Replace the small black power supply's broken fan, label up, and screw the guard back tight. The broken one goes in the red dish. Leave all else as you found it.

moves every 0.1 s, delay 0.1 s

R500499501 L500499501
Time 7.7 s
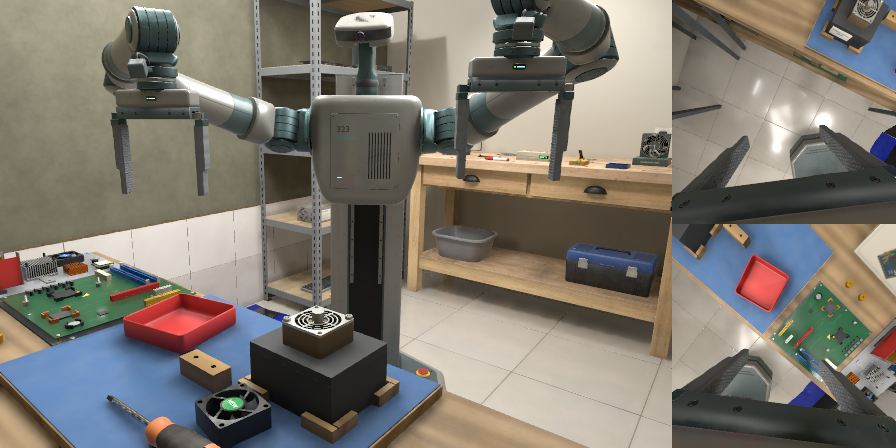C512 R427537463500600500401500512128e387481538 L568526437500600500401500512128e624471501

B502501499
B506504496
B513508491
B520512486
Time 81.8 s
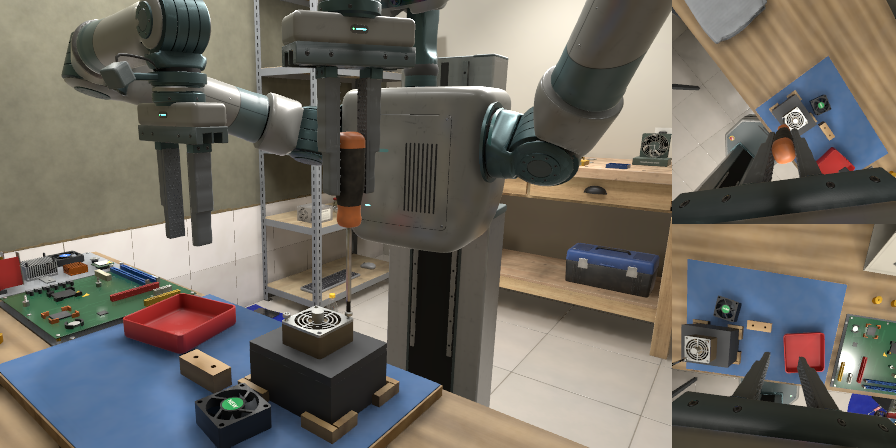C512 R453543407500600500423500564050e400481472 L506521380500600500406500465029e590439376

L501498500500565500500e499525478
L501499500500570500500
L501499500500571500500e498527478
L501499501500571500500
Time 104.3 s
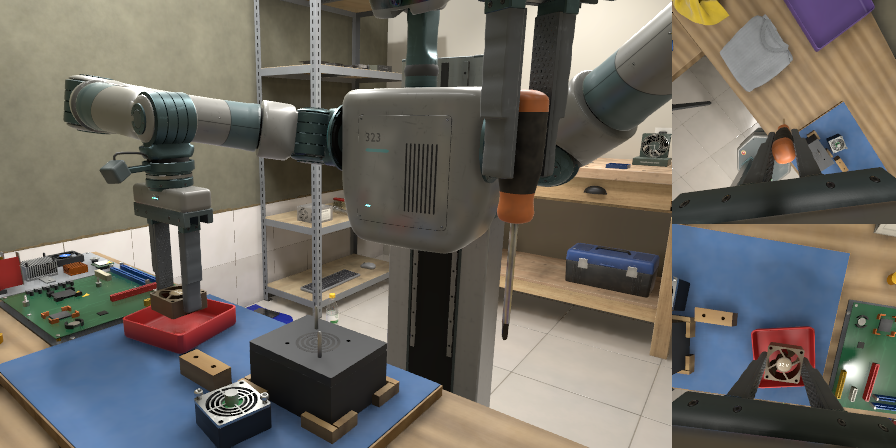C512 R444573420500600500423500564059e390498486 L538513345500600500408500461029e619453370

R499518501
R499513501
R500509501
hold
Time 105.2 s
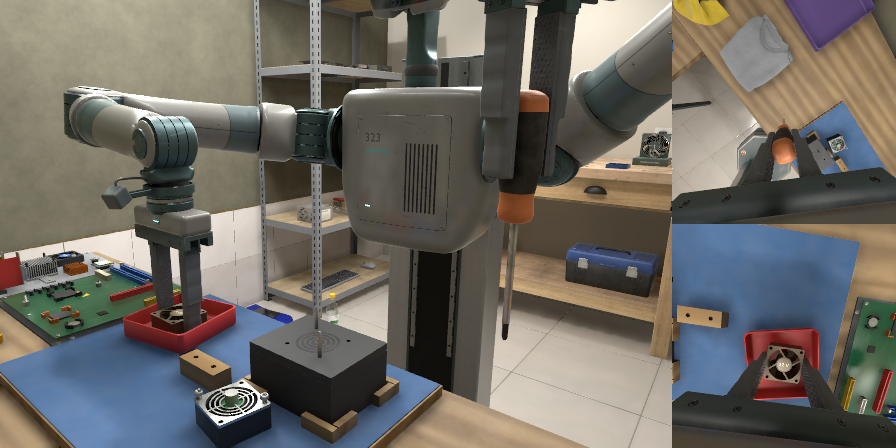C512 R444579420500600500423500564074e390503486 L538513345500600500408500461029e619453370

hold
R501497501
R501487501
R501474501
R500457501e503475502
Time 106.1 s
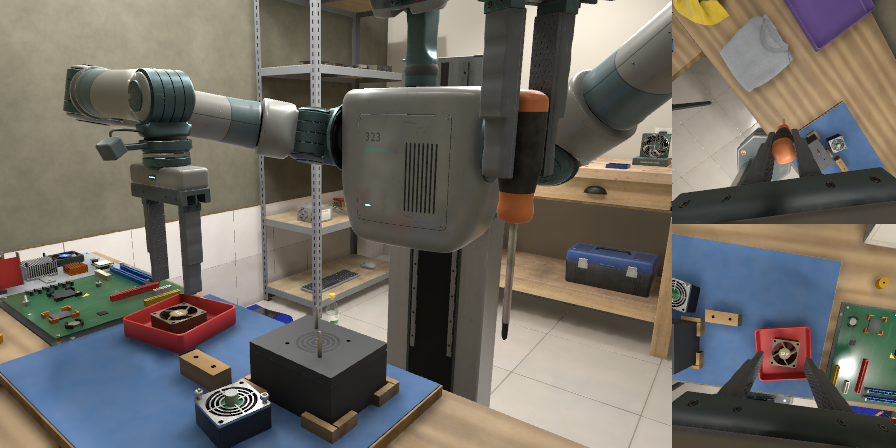C512 R445559418500600500424500565074e393489483 L538513346500600500408500461029e619453370

R530486449500505500500
R533496444500505500500
R533499442500506500500e536496442
R533500442499506500500
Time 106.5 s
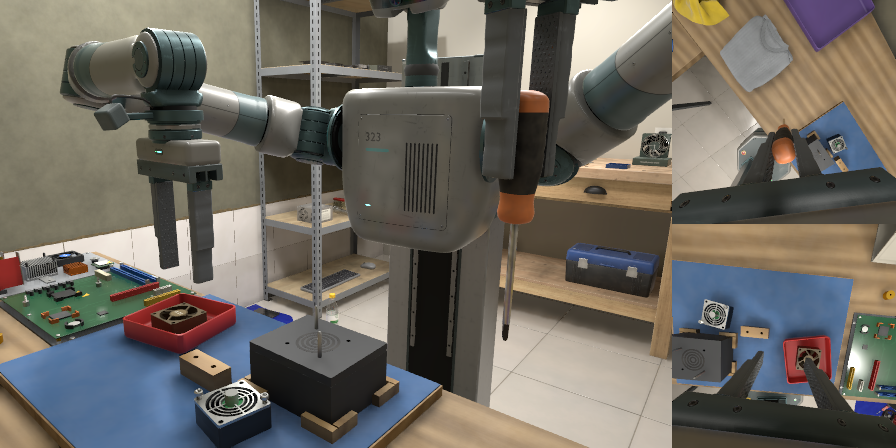C512 R455554399500600501428500569074e404487463 L538513345500600500408500461029e619453370

R533500442499506500500
R533500442499506500500
R532501443499505500500
R528508448499505500500
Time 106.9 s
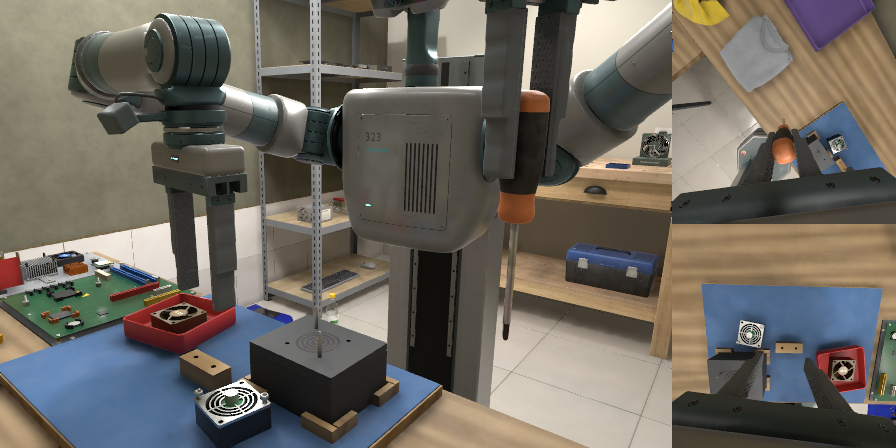C512 R467554378500600501433499575074e419487444 L538513345500600500408500461029e619453370

R523517457498504501500
R514528473498503501500
R507534488
R501531497
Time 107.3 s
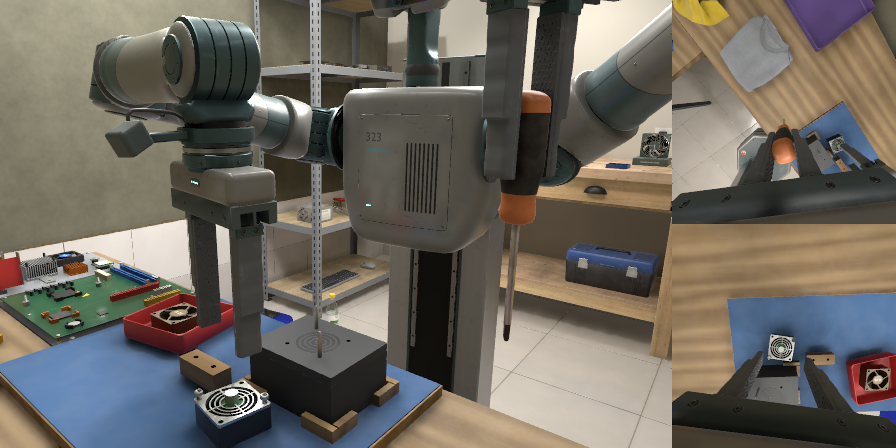C512 R475561364500600501437499577074e429492435 L538513345500600500408500461029e619452370

R499523501e499512498
R499512501
hold
hold
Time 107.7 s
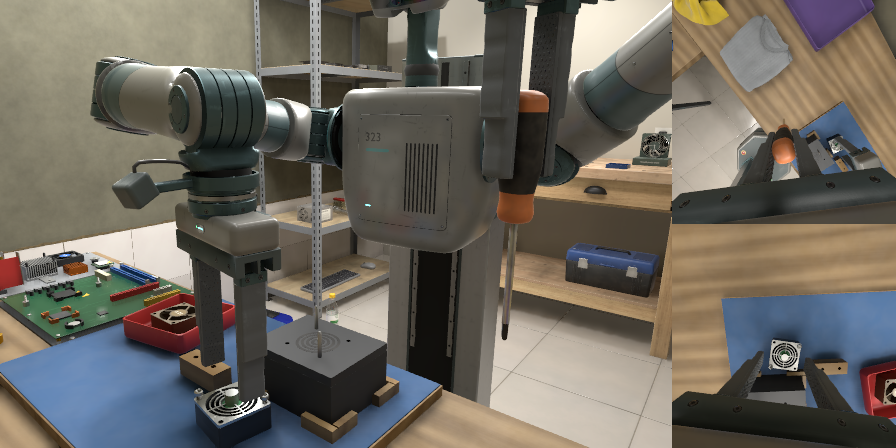C512 R475568363500600500437500578074e429495434 L538513345500600500408500461029e619453370

hold
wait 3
R499499502
hold
hold
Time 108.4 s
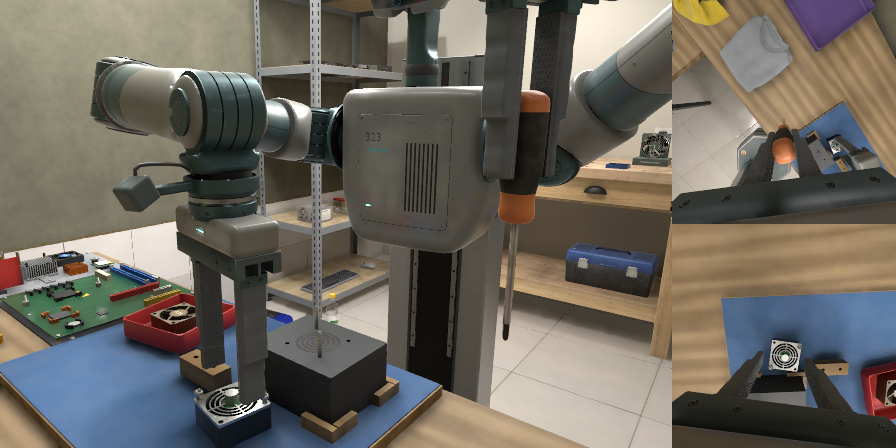C512 R475569363500600500437500578074e428495435 L538513345500600500408500461029e619453370

hold
R500507501
R500515501
R500521502
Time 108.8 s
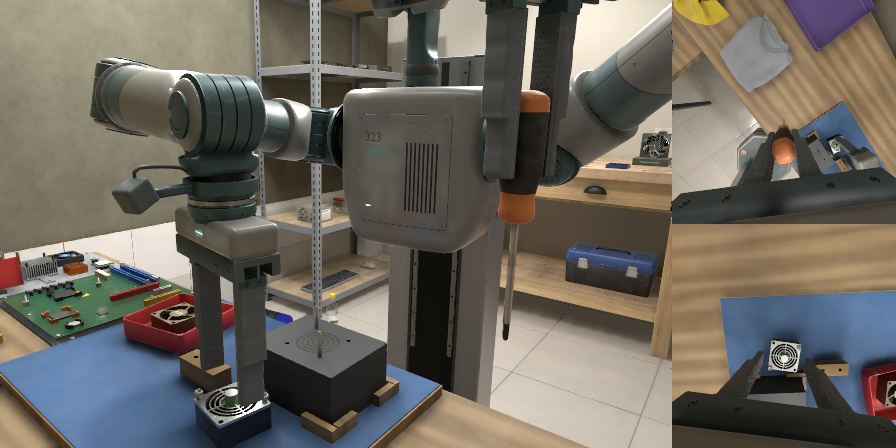C512 R475571363500600500437500578074e428497434 L538513345500600500408500461029e619453370

R500520502
R500519502
R500517501
R500512501
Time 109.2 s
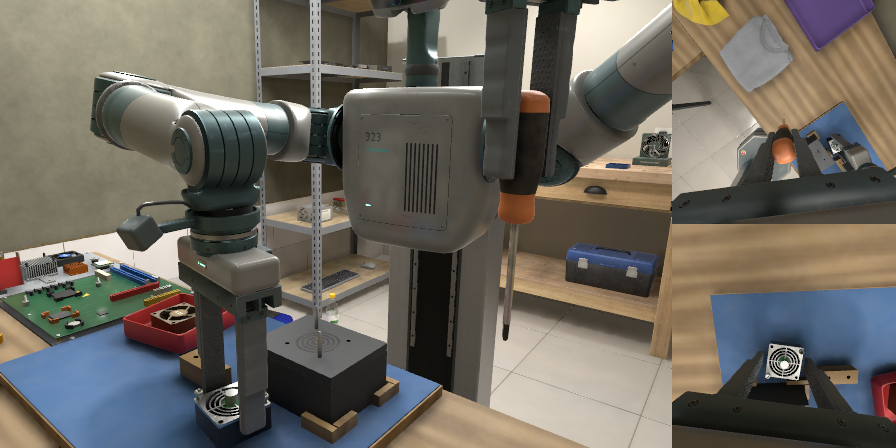C512 R475578364500600500437500578074e428501434 L538513345500600500408500461029e619453370

hold
hold
hold
R499499501500500499481
hold
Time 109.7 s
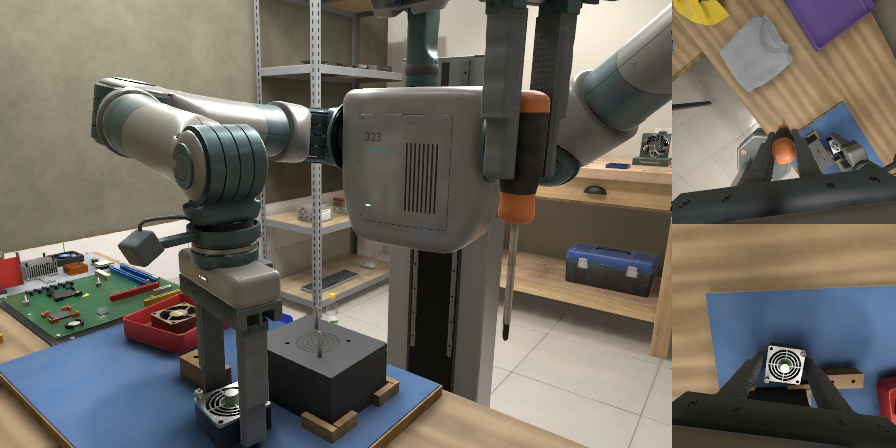C512 R475580364500600500437500578074e428502434 L538513345500600500408500461029e619453370

hold
hold
R500497502
R500488502
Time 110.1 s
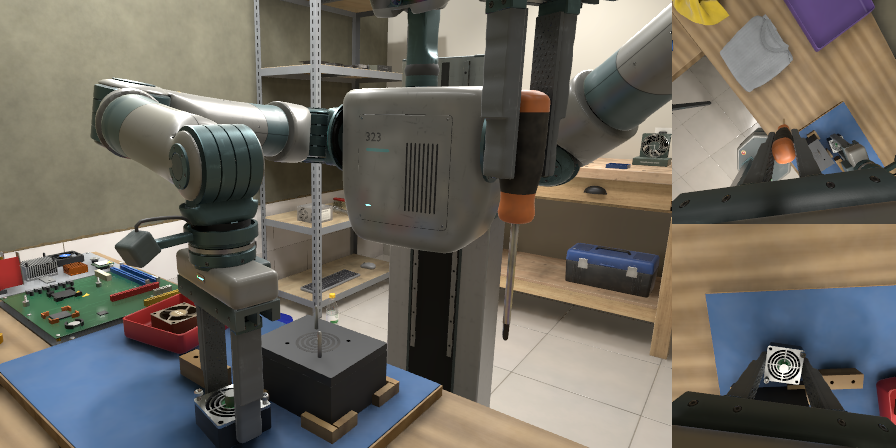C512 R475580364500600500437500578059e428502434 L538513345500600500408500461029e619453370

R500476501
R500462501
R500452501
R500444502
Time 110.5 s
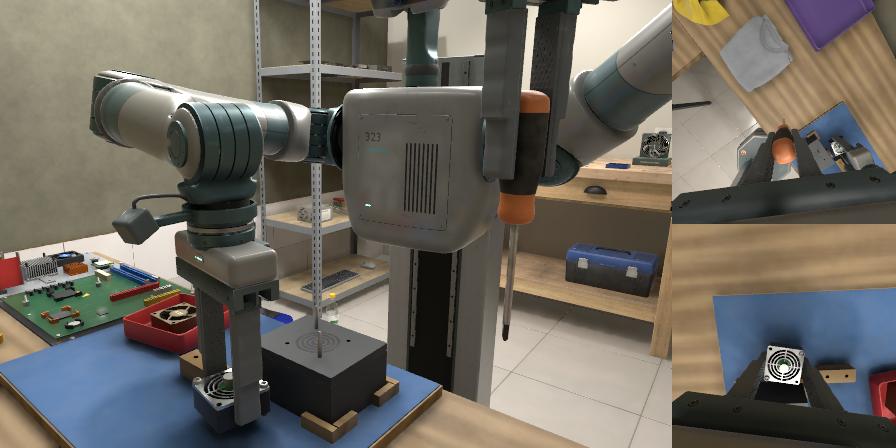C512 R475571363501600500437500578059e428496435 L538513345500600500408500461029e619453370

R502443504
R514452512500497500500e508471502
R528465521500493500500
R540480530500490501500
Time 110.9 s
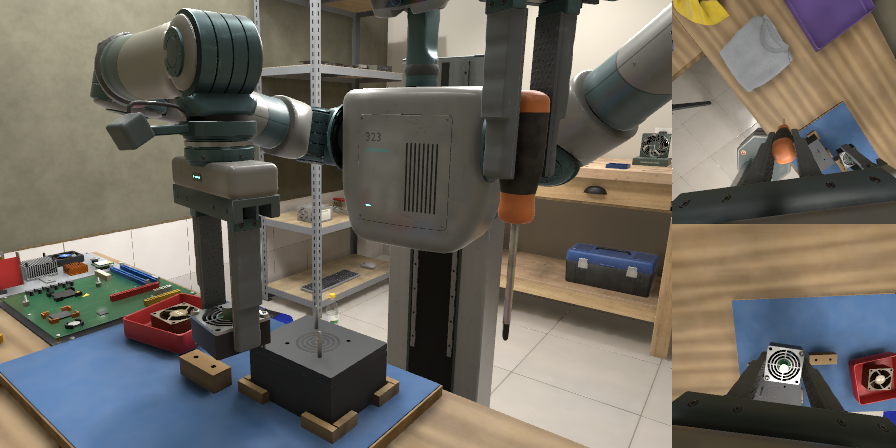C512 R476554365501600500436501577059e429488436 L538513345500600500408500461029e619453370

R545491534500489501500
R542500532501489500500
R535506526501491499500
R522511517
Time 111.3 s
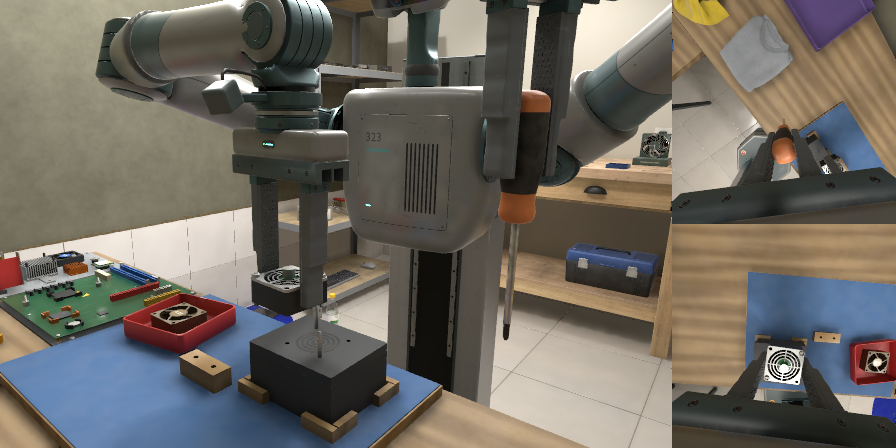C512 R493550376499600500426500567059e432483435 L538513345500600500408500461029e619453370

R511514509
R503512504500499500500
R500509502
hold
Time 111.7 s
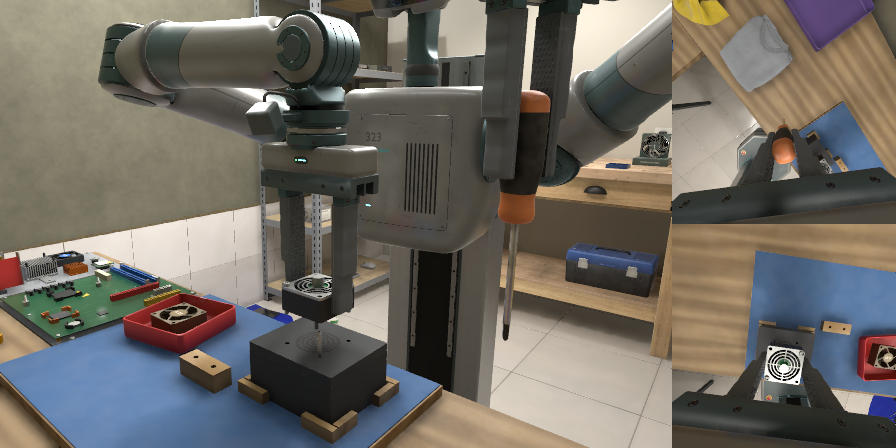C512 R497555379500600500423500564059e433485434 L538513345500600500408500461029e619453370

hold
hold
R499500501
R499502501500500499500
R499503501
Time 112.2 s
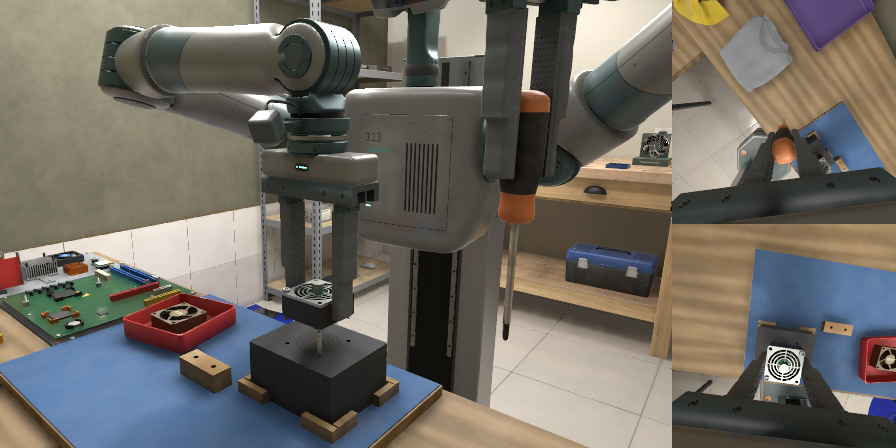C512 R497556379500600500423500564059e432486434 L538513345500600500408500461029e619453370

R500503501
R500503501
R500504502
hold
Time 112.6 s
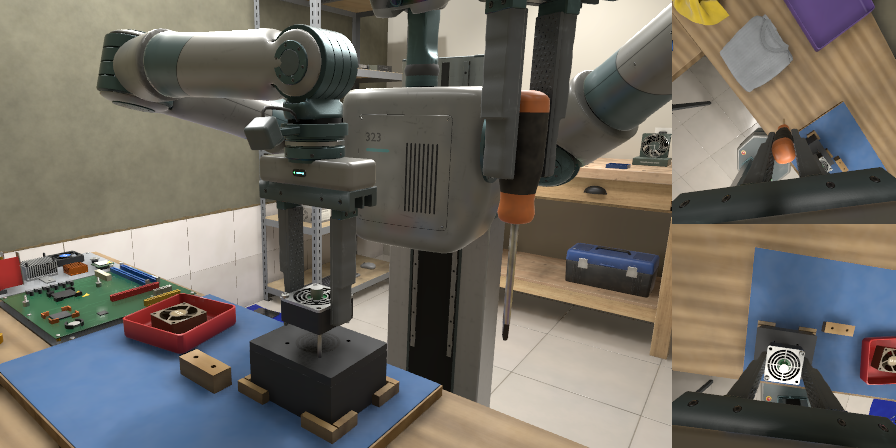C512 R497557379500600500423500564059e432487434 L538513345500600500408500461029e619453370

hold
hold
R500502501
R500506501
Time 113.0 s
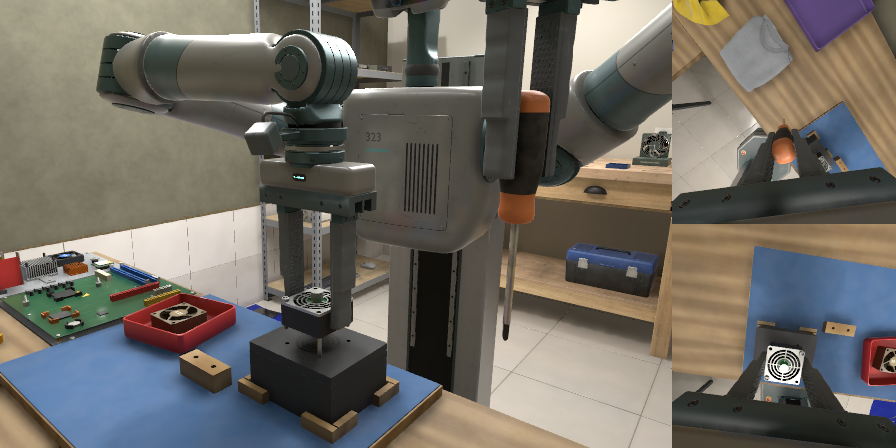C512 R497558379500600500423500564059e432487434 L538513345500600500408500461029e619453370

R500509501
R500509502
R500508502
R500507502
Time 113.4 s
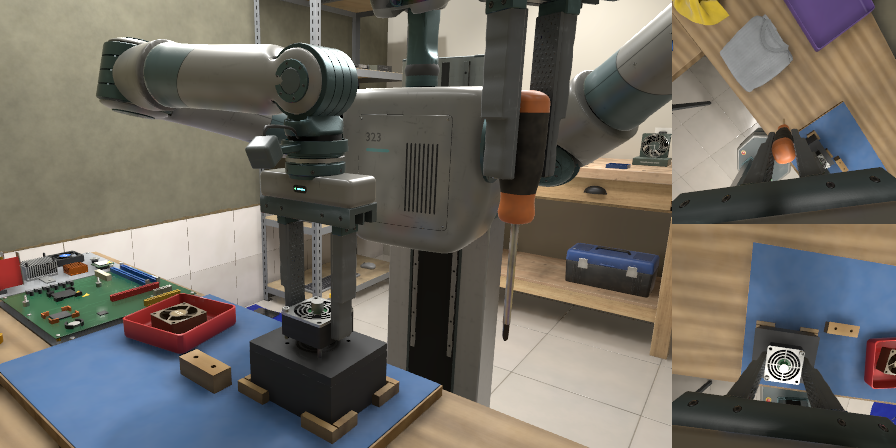C512 R497562379500600500423500564059e432489434 L538513345500600500408500461029e619453370

R500506501
R500505501
R500504501
R500503501
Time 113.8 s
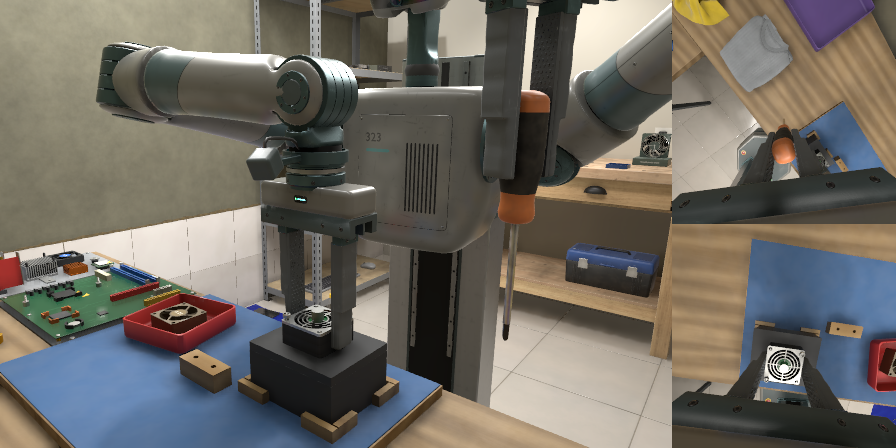C512 R497564379500600500423500564059e432491433 L538513345500600500408500461029e619453370

hold
hold
R500499501
hold
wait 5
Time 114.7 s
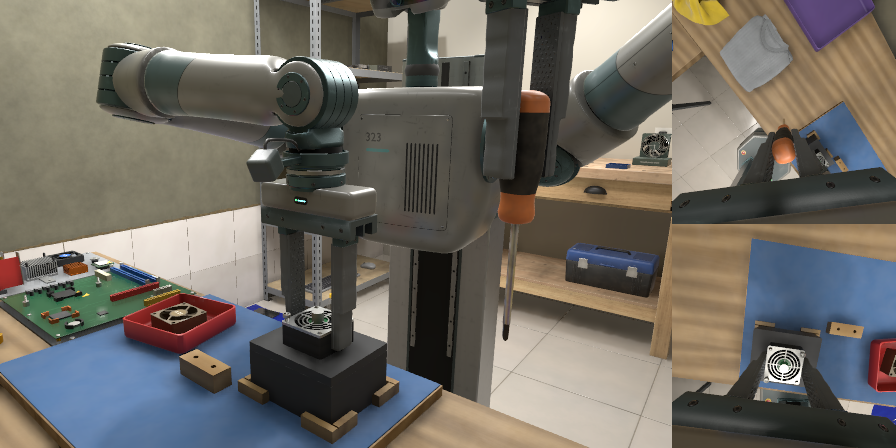C512 R497564379500600500423500564059e432491433 L538513345500600500408500461029e619453370

hold
R500499501500500500515
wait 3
R500497502
R499489502
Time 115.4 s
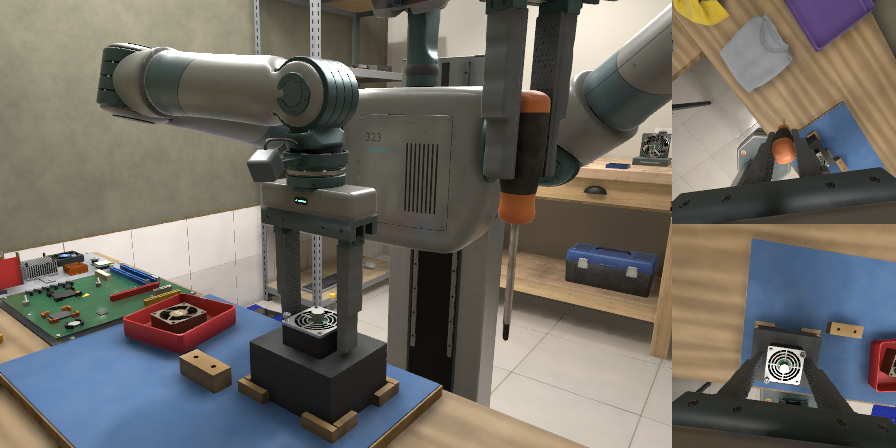C512 R497564379500600500423500564074e432491433 L538513345500600500408500461029e619453370

R498477502
R496464504
R490457508
R475464517
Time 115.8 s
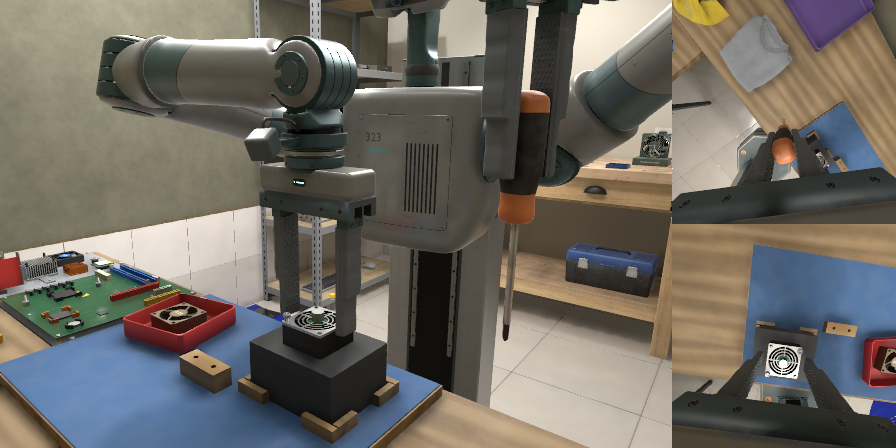C512 R496555380500600500423500564074e431485436 L538513345500600500408500461029e619453370

R459477527 L497499505
R449487533500500500500e458496538 L487499515
R446490535e459496541 L475500527
R446491535 L466500539
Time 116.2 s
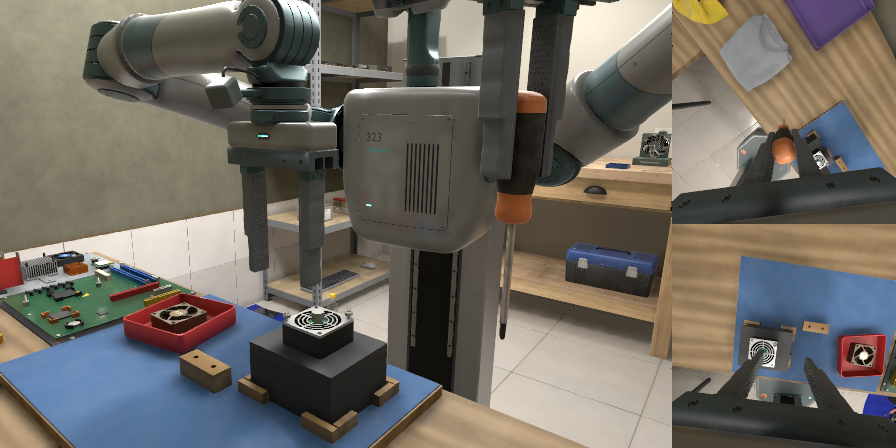C512 R482547388500600500423500564074e417482449 L536513348500600500408500461029e617451370

R447491535 L460501546
R447491534 L457501550e462482506
R450491532 L456502550e458481508
R459493527 L456502551e456481510
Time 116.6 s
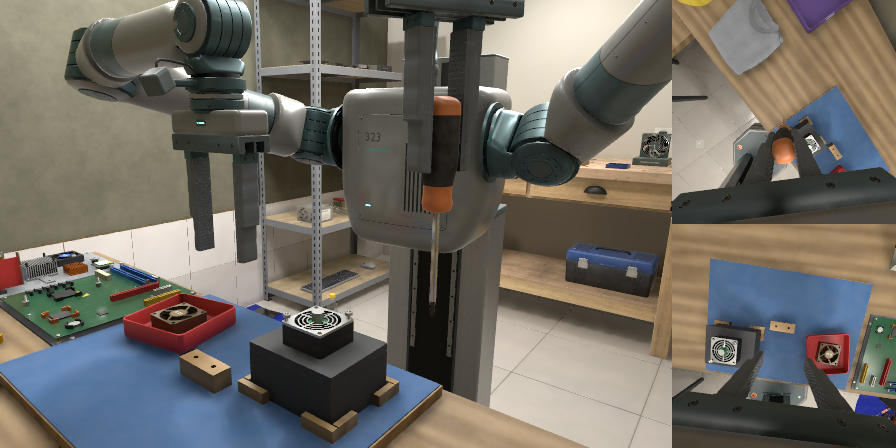C512 R463544400500600500423501564074e404483465 L521514364501600500408500461029e604444372

R472495520 L459503548
R486497511 L468508537
R495498504 L480513524
L491514511
